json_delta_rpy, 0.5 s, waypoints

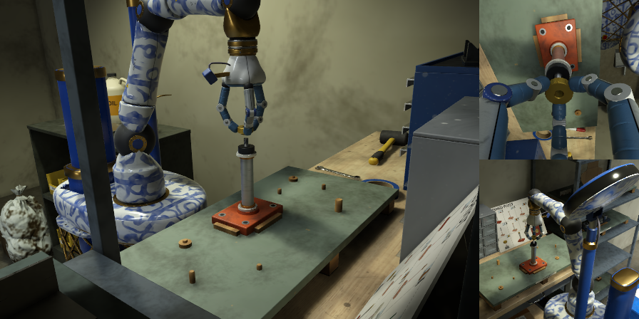R 452 -8 273, 0 0 -100, -78 63 -1, 26, tips 0 -21 146, 18 11 145, -19 11 145. Base. Camera 966 -675 477, -59 74 -31, 79 61 -3

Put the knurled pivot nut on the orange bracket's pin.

{"arm": {"position": {"x": 1.6, "y": -0.4, "z": -22.4}, "grip": 0.08, "thumb": {"thumb_x": 0.0, "thumb_y": 12.8, "thumb_z": -5.9}, "index": {"index_x": -14.1, "index_y": -9.9, "index_z": -8.0}, "middle": {"middle_x": 16.9, "middle_y": -9.1, "middle_z": -9.0}}}
